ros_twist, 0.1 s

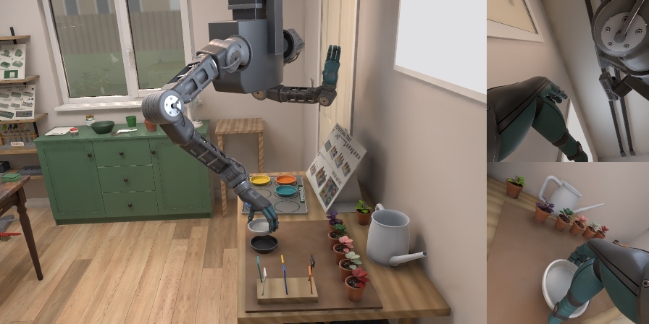R 231 -327 977, 9 0 -100, 100 -2 9, 95, tips 15 -10 124, 21 100 125, 4 100 125, -13 97 121. L 234 227 1481, 34 -84 42, -1 -45 -89, 96, tips 15 12 123, 21 -106 124, 4 -106 125, -13 -107 122. Base. Camera 893 -1374 1688, -54 77 -36, 83 56 -4

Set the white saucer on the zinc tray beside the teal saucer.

right_twist: {linear: {x: -0.131, y: 0.192, z: -0.003}, angular: {x: -0.01, y: 0.00, z: -0.15}}
right_gripper: {position: 0.081}
right_thumb: {thumb_x: 0.000, thumb_y: 0.000, thumb_z: 0.000}
right_index: {index_x: 0.000, index_y: 0.000, index_z: 0.000}
right_middle: {middle_x: 0.000, middle_y: 0.000, middle_z: 0.000}
right_ring: {ring_x: 0.000, ring_y: 0.000, ring_z: 0.000}
left_twist: {linear: {x: 0.000, y: 0.000, z: 0.000}, angular: {x: 0.00, y: 0.00, z: 0.00}}
left_gripper: {position: 0.096}
left_thumb: {thumb_x: 0.000, thumb_y: 0.000, thumb_z: 0.000}
left_index: {index_x: 0.000, index_y: 0.000, index_z: 0.000}
left_middle: {middle_x: 0.000, middle_y: 0.000, middle_z: 0.000}
left_ring: {ring_x: 0.000, ring_y: 0.000, ring_z: 0.000}
cmd_vel: {linear: {x: 0.000, y: 0.000}, angular: {z: 0.00}}
